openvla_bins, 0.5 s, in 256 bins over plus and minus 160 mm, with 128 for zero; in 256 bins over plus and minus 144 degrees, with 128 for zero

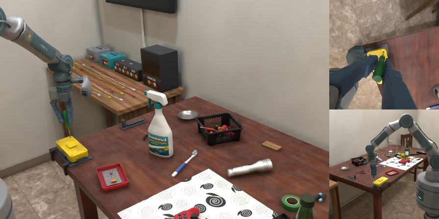R -406 47 1507, 4 94 35, 99 -8 10, 17. Base. Camera 780, -5 -91 -42

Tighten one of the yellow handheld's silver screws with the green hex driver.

127 118 126 127 122 126 0 128 128 128
